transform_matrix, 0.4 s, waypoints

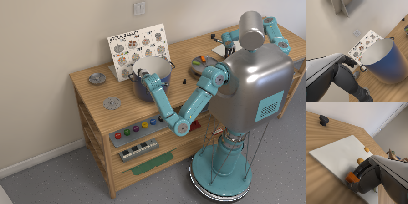R 504 -321 866, 0 0 -100, 19 -98 0, 23, tips 15 26 125, 22 63 126, 4 64 126. L 292 520 1092, 34 -6 -94, -92 16 -34, 96, tips 15 12 123, 21 -106 124, 4 -106 125. Base. Camera -748 1096 2128, 61 -37 -70, -50 -87 3
right matrix: 0.982 0.191 0.000 0.504 0.191 -0.982 0.001 -0.321 0.000 -0.001 -1.000 0.866; gripper: 0.023; thumb: 0.015 0.026 0.125; index: 0.022 0.063 0.126; middle: 0.004 0.064 0.126
left matrix: -0.174 -0.925 0.338 0.292 -0.985 0.164 -0.060 0.520 0.001 -0.343 -0.939 1.092; gripper: 0.096; thumb: 0.015 0.012 0.123; index: 0.021 -0.106 0.124; middle: 0.004 -0.106 0.125
base: 0.000 0.000 0.000

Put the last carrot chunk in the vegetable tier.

right matrix: 0.982 0.190 0.000 0.503 0.190 -0.982 0.002 -0.321 0.000 -0.002 -1.000 0.875; gripper: 0.007; thumb: 0.016 0.039 0.121; index: 0.021 0.057 0.124; middle: 0.004 0.060 0.124
left matrix: -0.174 -0.925 0.338 0.292 -0.985 0.163 -0.061 0.520 0.001 -0.343 -0.939 1.092
